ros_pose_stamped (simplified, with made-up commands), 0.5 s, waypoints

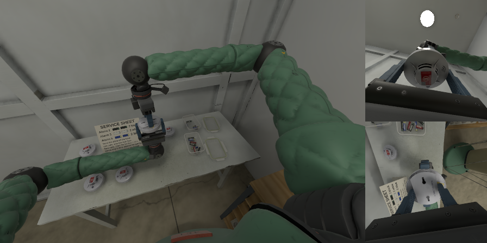R 568 0 404, 1 1 -100, -98 -18 -1, 57. L 568 -1 378, 0 0 100, 0 -100 0, 99. Base. Head -17 42. Camera 144 -25 759, 70 -22 -68, -29 -96 0
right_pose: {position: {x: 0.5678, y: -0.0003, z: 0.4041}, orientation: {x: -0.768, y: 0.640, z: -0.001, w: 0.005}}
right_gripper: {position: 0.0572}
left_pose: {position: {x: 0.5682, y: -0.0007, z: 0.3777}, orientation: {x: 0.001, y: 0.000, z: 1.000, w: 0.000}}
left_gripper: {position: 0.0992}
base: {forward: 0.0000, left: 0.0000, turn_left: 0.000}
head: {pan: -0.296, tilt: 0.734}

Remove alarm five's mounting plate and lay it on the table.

right_pose: {position: {x: 0.5674, y: -0.0001, z: 0.4084}, orientation: {x: -0.790, y: 0.613, z: -0.003, w: 0.006}}
right_gripper: {position: 0.0472}
left_pose: {position: {x: 0.5682, y: -0.0004, z: 0.3778}, orientation: {x: 0.001, y: 0.000, z: 1.000, w: 0.000}}
left_gripper: {position: 0.0894}
head: {pan: -0.294, tilt: 0.733}
